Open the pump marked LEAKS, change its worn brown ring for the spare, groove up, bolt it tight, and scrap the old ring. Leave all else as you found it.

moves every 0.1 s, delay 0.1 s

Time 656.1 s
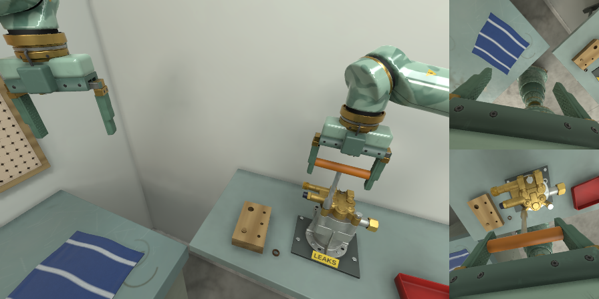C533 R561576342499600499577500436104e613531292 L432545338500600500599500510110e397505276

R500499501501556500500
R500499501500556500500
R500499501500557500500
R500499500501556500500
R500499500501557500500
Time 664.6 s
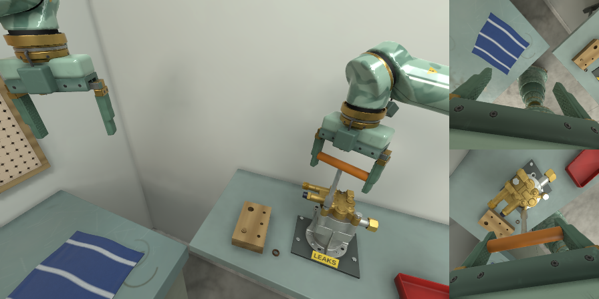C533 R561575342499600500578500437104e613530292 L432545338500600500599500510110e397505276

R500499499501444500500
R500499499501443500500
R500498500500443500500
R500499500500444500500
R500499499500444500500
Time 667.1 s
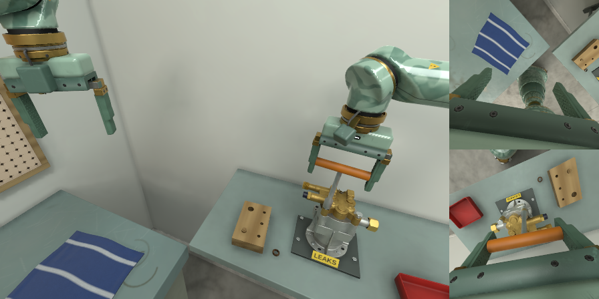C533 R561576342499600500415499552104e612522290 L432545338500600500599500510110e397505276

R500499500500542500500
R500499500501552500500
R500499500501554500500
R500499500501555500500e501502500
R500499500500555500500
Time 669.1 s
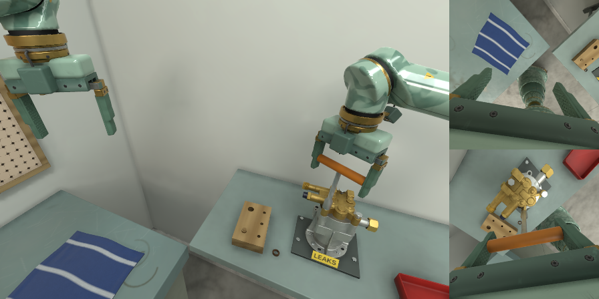C533 R561577343499600499535500407104e613534293 L432546338500600500599500510110e397505276

R500499500501551500500
R500496501501534500500
R500492500501509500500
R500493500501481500500
R500497499500459499500
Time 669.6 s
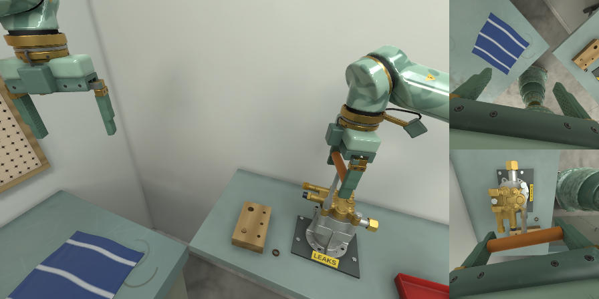C533 R561575343498600500482500402104e613534293 L432546338500600500599500510110e397505276

R500499499500449499500
R500499499500448500500
R500499499500449500500
R500499499500451500500
R500499499500469500500
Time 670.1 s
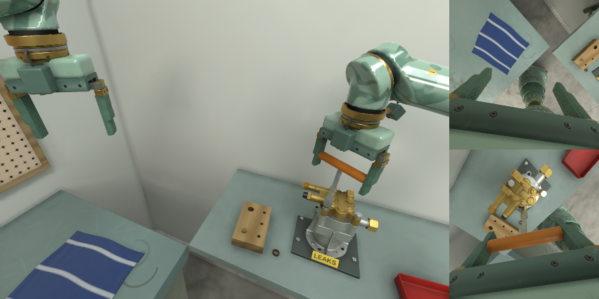C533 R561575343499600500566500424104e613531292 L432546338500600500599500510110e397505276

R500499499
R500499500500498500500
hold
R500499499
hold
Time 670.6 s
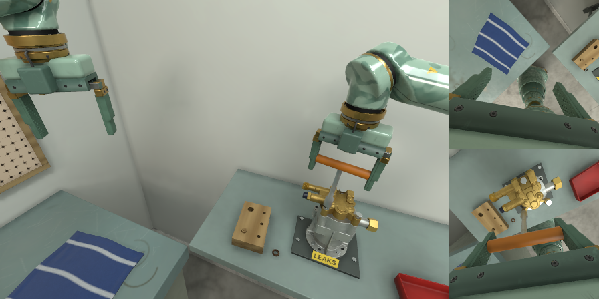C533 R561575343499600500579500439104e613530292 L432546338500600500599500510110e397505276

hold
R499500499
R499501499
R500502499
R500503499
R500503499
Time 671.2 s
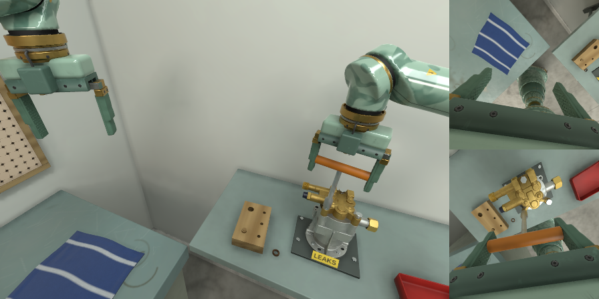C533 R561576342499600500579500439104e613531292 L432546338500600500599500510110e397505276

hold
hold
hold
R500499499500520500500
R500499500500540500500
R500500500500549500500
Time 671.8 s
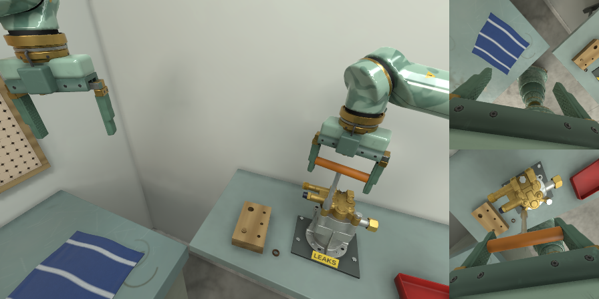C533 R561576342499600500573500431104e613532292 L432546338500600500599500510110e397505276

R500500500500547500500e500504501
R500500500500537500500
R500500500500526500500
R500500500500520500500
R500500500500518500500
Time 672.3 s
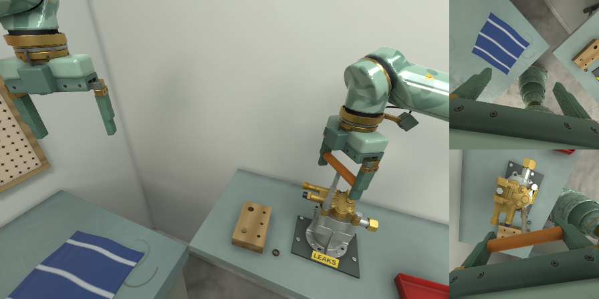C533 R561576342499600500511500401104e613534293 L432545338500600500599500510110e397505276

R500500500500515500500
R500500500500511500500
R500500500500509500500
R500500500500509500500
R500500500500509500500
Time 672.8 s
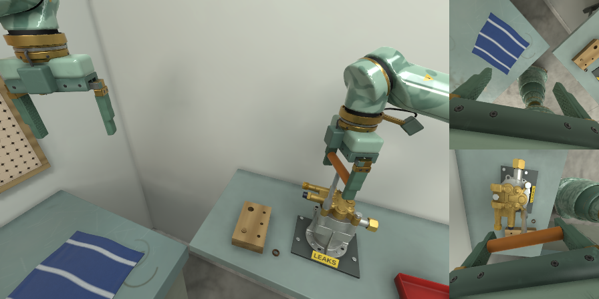C533 R561576343499600499492499400104e613534293 L432545338500600500599500510110e397505276

R500500500500509500500
R500500500500509500500
R500500500501509500500
R500500500501509500500
R500500500500509500500
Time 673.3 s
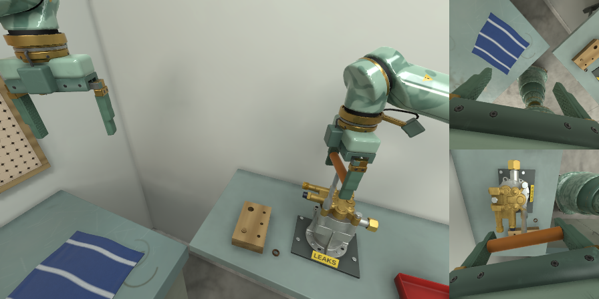C533 R561576342499600500481500402104e613535293 L432545338500600500599500510110e397505276

R500499500500509500500
R500499500500509501500
R500499500500510501500
R500499500500510500500
R500499500500510500500
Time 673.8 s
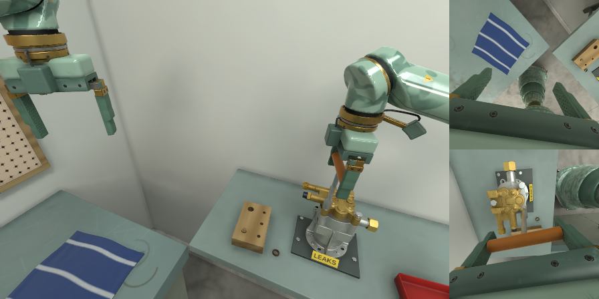C533 R561576342499600499472499404104e613535293 L432545338500600500599500510110e397505276

R500499500501509500500
R500499500501510500500
R500499500500510500500
R500499500500510500500
R500499500500510500500
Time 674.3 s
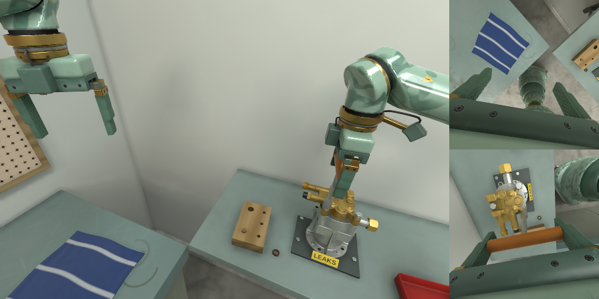C533 R561576343499600500462499407104e613536294 L432545338500600500599500510110e397505276

R500499500500499500500
hold
R500499499500499500500
hold
hold
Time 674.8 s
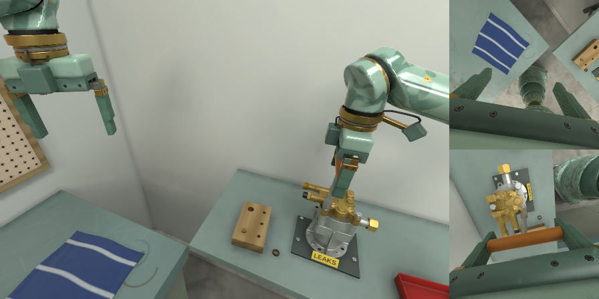C533 R561576342499600499460499408104e613536293 L432545338500600500599500510110e397505276

R500499499500496500500
R500498499500493500500
R500492500
R500486500500497500500
R501488499501492500500
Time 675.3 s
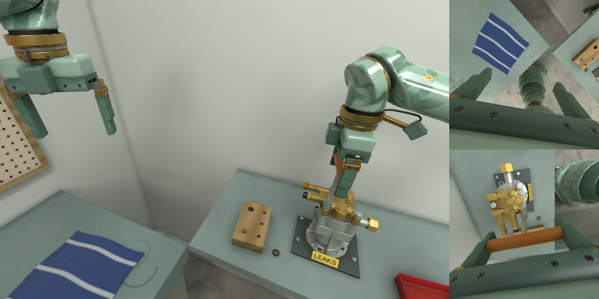C533 R561574343499600499466499406104e612534293 L432545338500600500599500510110e397505276

R505494497501485500500
R517498491501481500500
R528499486500481500500
R535500483500481500500
R533501484500479500500
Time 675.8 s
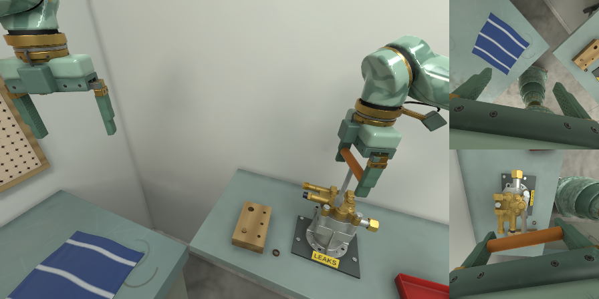C533 R569572339499600500494500400104e620533285 L432545338500600500599500510110e397505276

R520500490500467500500
R507500495499455499500
R500499499500449499500
R499499500500448500500
R500499499500447500500
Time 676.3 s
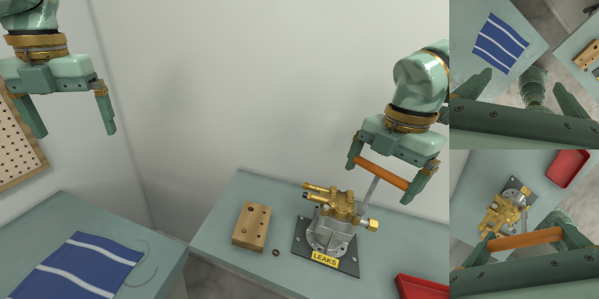C533 R576573335499600500553500415104e623533281 L432545338500600500599500510110e397505276

R500499499500448500500
R500499499501448500500
R500499499501448501500
R500499499500447501500
R501499500500447500500
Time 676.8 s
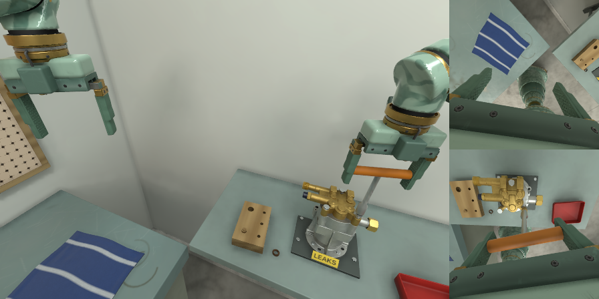C533 R576573335499600500600501494104e623531280 L432545338500600500599500510110e397505276

R500499500500447500500e499493499
R500499500500447500500
R500499499500447500500
R500499499500447500500
R500499499500447500500
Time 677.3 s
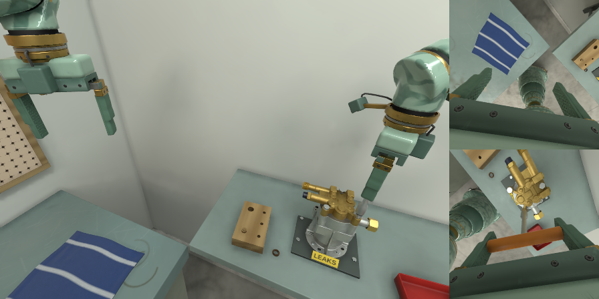C533 R576573335499600499555501584104e623528280 L432545338500600500599500510110e397505276

R500499500500447500500
R500499500500448501500
R500499500500447501500
R500499499500447500500
R500499499501450500500e499493498
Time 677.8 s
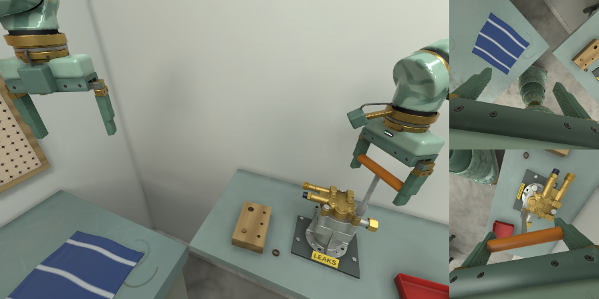C533 R576573336499600499472500596104e622526279 L432546338500600500599500510110e397505276

R500499499500468500500
R500499499500488500500
hold
hold
R500500500
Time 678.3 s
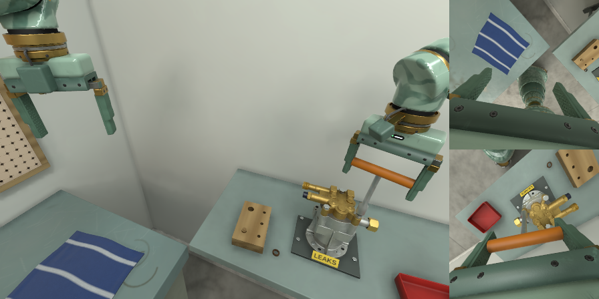C533 R576573335499600500431500572104e622524279 L432545338500600500599500510110e397505276

R501502500
R501503500
R500503499
R500503499501500500500
R500503499
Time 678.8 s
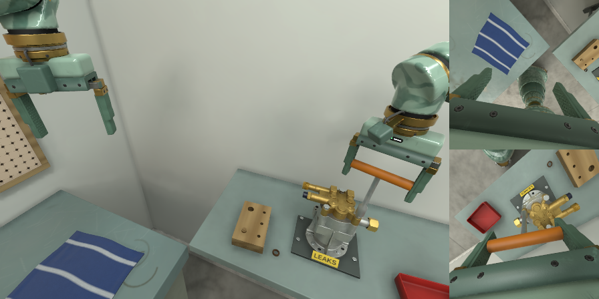C533 R577574335500600500431500572104e622525279 L432545338500600500599500510110e397505276

hold
hold
hold
R500499500500522500500
R500499500500544500500
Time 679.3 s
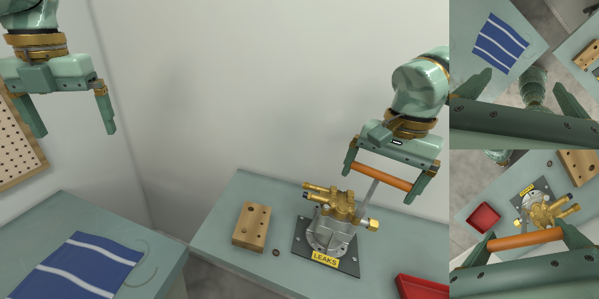C533 R577575335500600500440500580104e623526279 L432545338500600500599500510110e397505276

R500499500500554500500
R500499500500554500500
R500499500500555500500
R500499499501555500500
R499499499501555500500
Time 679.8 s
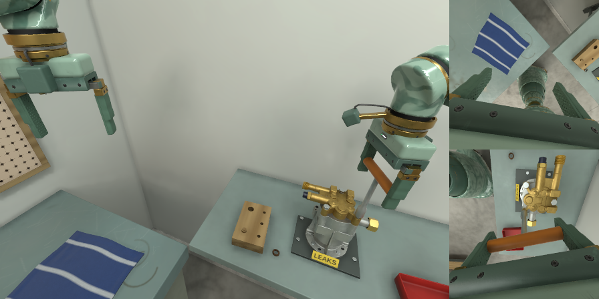C533 R577575335499600500533501595104e623528280 L432545338500600500599500510110e397505276

R499499500501556500500
R500499500500555501500
R500499500500556501500e501502499
R499499500501556500500
R499499500501555500500
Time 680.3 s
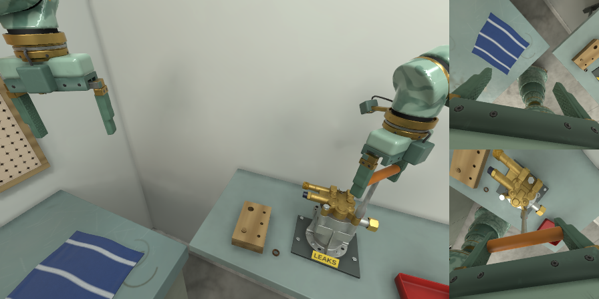C533 R577575335499600500595501532104e623530280 L432545338500600500599500510110e397505276

R499499500501554500500
R500499501500555501500
R500499501500556500500
R500499500501555500500
R500499500501555500500
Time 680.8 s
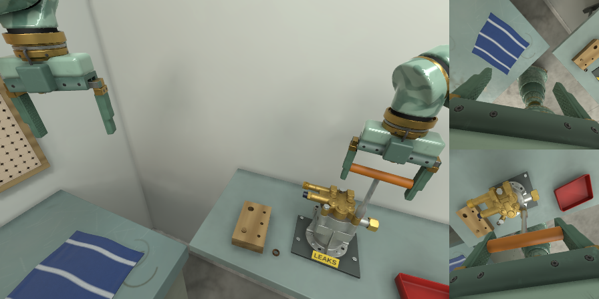C533 R577575335499600500572501431104e623533280 L432545338500600500599500510110e397505276

R500499500501555500500
R500499501500555500500
R500499501500555500500e499502501
R500499501501555500500
R500499500501555499500
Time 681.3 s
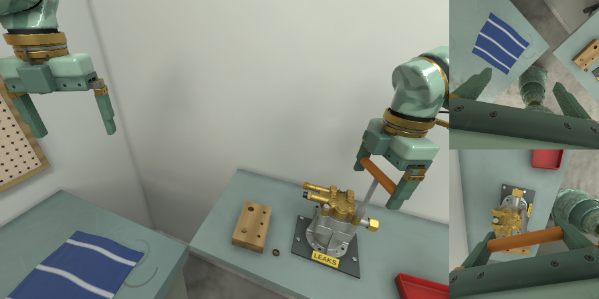C533 R577575335499600500491500400104e623535281 L432545338500600500599500510110e397505276

R500500500501555500500
R500500500501554500500
R500499500501555500500
R500499500500552500500
R500495501500534500500
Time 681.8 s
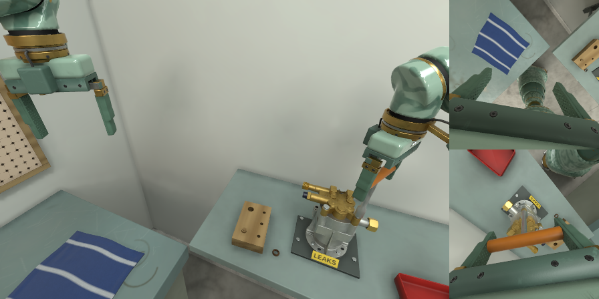C533 R576575335500600500408500462104e623539282 L432545338500600500599500510110e397505276

R500492500501509500500
R500493500501479500500
R500497499500456500500
R500499499500445500500
R500499499500444500500e501491497 Le500500500
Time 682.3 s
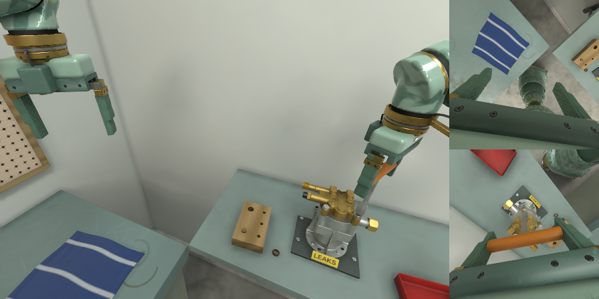C533 R577573336500600501423500436104e623537282 L432545338500600500599500510110e397505276

R500499499500444500500
R500499499500444500500
R500500499500444499500
R500499500501443499500
R500499499500444500500
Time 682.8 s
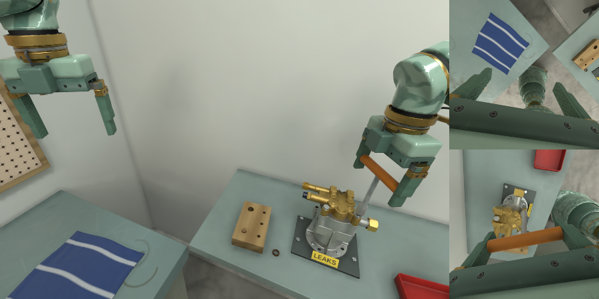C533 R576574336500600501525501403104e623533281 L432546338500600500599500510110e397505276

R500499499500444500500
R500499499500444500500
R500499499500444500500
R500499499500443500500
R500499500501443500500
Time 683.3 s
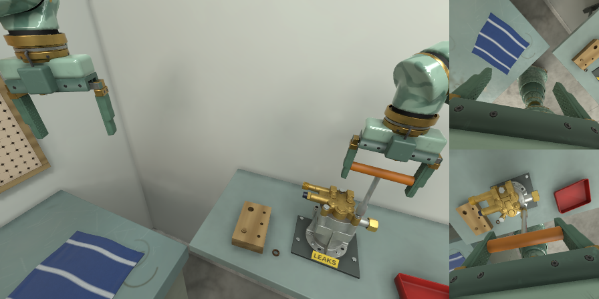C533 R577574336499600500592501461104e623532280 L432546338500600500599500510110e397505276

R500499499501444500500e500492497
R500499499500443500500
R500499499500444500500
R500499500500444500500
R500499499500444500500
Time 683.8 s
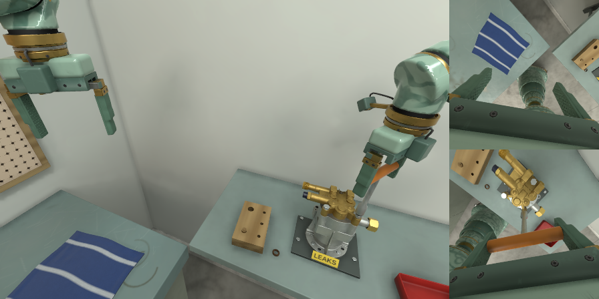C533 R577573335499600500575501566104e623528279 L432545338500600500599500510110e397505276

R500498499500444500500
R500499499500443500500
R500499500500443500500
R500499500500444500500
R500499500501444500500
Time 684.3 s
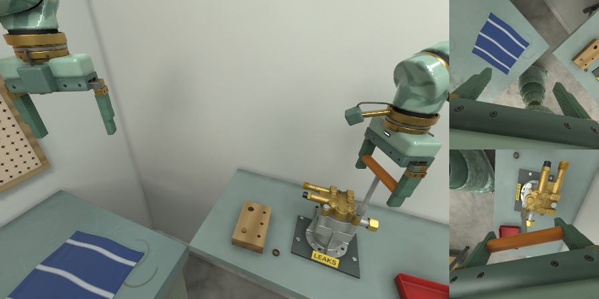C533 R577573336499600500482500598104e623526279 L432545338500600500599500510110e397505276

R500499499501443500500
R500500499500447500500
R500501499500466500500
R500502500500487500500
R500503500
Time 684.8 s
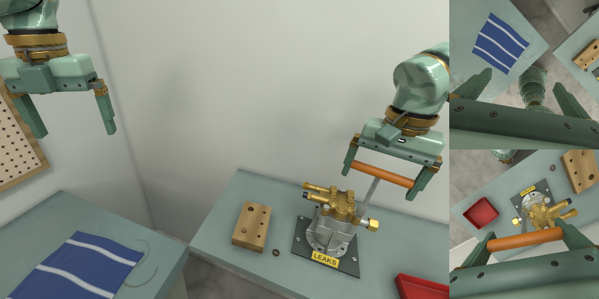C533 R577574336499600500422499563104e623525279 L432545338500600500599500510110e397505276

R500504499
hold
hold
hold
R500499500500522500500e499497500
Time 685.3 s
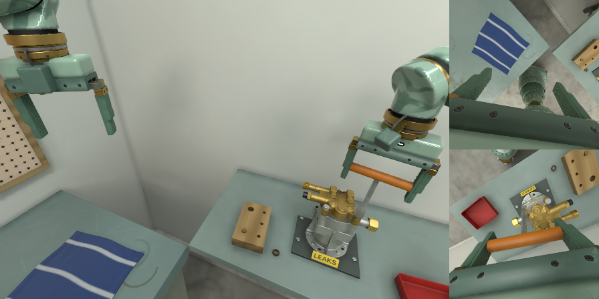C533 R577575335499600500422499563104e623526279 L432545338500600500599500510110e397505276

R500499500500545500500
R499499500500556500500
R499499499500557500500
R500499499501556500500
R500499500501556500500
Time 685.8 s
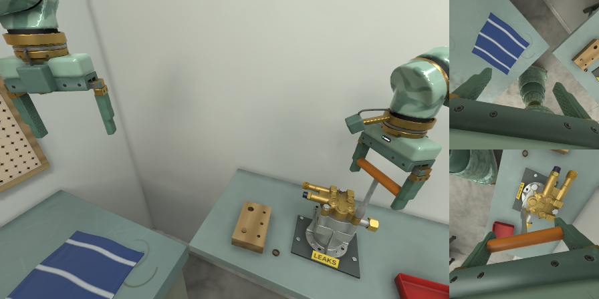C533 R577575335500600500493500600104e623526279 L432545338500600500599500510110e397505276

R500499500500556501500
R499499500500557501500
R499499500501556500500
R499499500501556500500
R500499500501557500500
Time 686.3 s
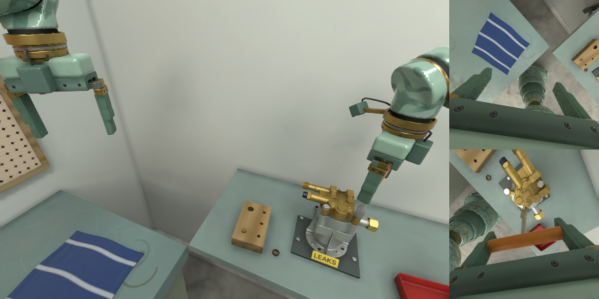C533 R577575335499600500587501549104e623530280 L432545338500600500599500510110e397505276

R500499500501556501500e500501500
R500499501501556501500
R500499501500557500500
R499499501500557500500
R499499500501557500500
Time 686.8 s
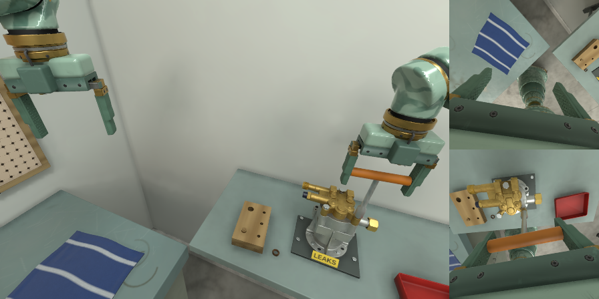C533 R577575335499600500592501460104e623531280 L432545338500600500599500510110e397505276

R500499500501557500500
R500499500501557500500
R500499501500557500500
R500499501501557500500
R500499500501557500500
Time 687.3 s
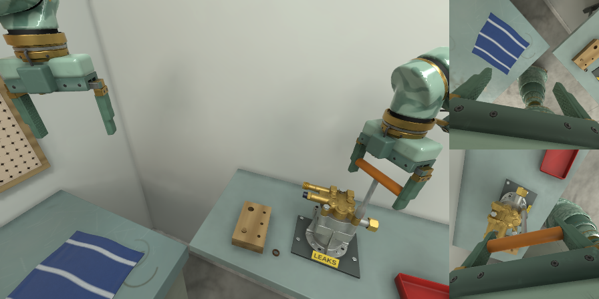C533 R577575335499600500503500400104e623535281 L432545338500600500599500510110e397505276

R500499500501557500500
R500499501501556500500e499502502
R500499501500557500500
R500499500501556500500
R500499500501553500500
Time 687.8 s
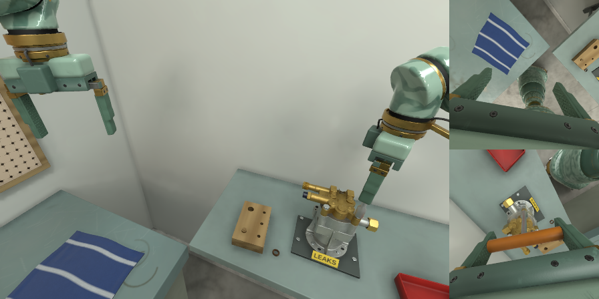C533 R576576335500600500416500446104e623537282 L432545338500600500599500510110e397505276

R500496500501533500500
R500492500501509500500
R500493500501479500500
R500497499500457500500
R500499499500446500500
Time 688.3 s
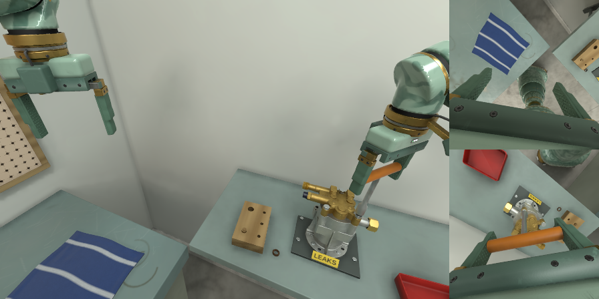C533 R577574336499600501417500444104e623537282 L432545338500600500599500510110e397505276

R500499499500444500500
R500499499500444499500
R500499500500444499500
R500500499500443500500
R500499499500443500500e500492497
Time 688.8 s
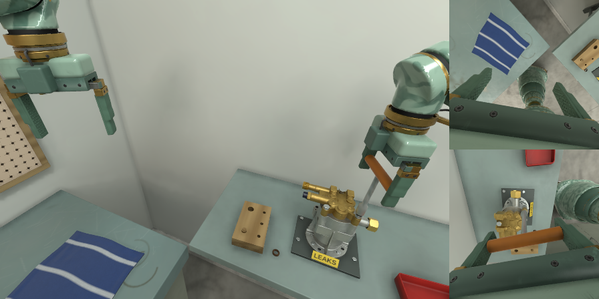C533 R577574336499600501504501400104e623534281 L432545338500600500599500510110e397505276

R500499499500444500500
R500498500501443500500
R500499499500444500500
R500499499500444500500
R500499499500443500500
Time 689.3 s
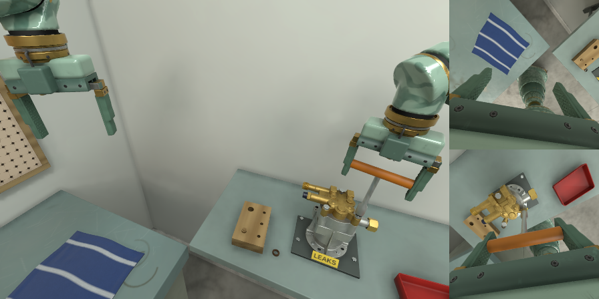C533 R577574336499600500581501442104e623532280 L432546338500600500599500510110e397505276

R500499499501443500500
R500499499501444500500
R500499499500443500500
R500499500500443500500
R500499500500443500500e499491498
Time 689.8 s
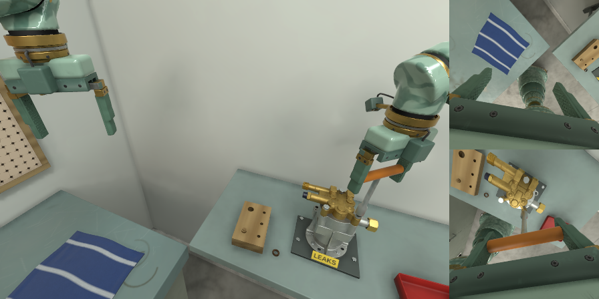C533 R577574336499600500587501549104e623529280 L432546338500600500599500510110e397505276

R500499499500443500500
R500499499501443500500
R500499499500444500500
R500499500500443500500
R500499500500443500500
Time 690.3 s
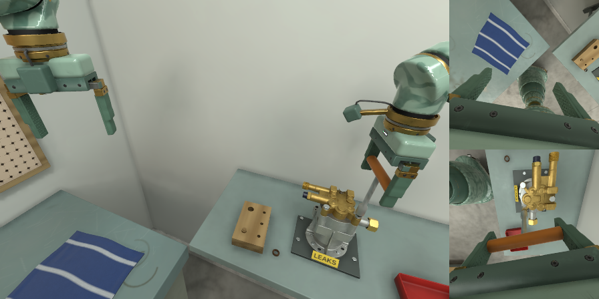C533 R577574336499600500504500600104e623526279 L432545338500600500599500510110e397505276

R500499499500443500500
R500499499500444500500
R500499500500447500500
R500501500501466500500
R500503499500487500500
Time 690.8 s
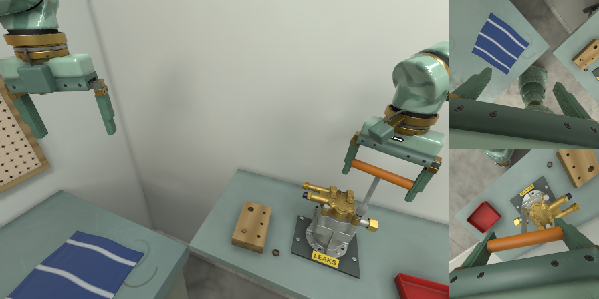C533 R577574336499600500424499565104e622525279 L432545338500600500599500510110e397505276

R500504499
R500504499500500500500
hold
hold
hold
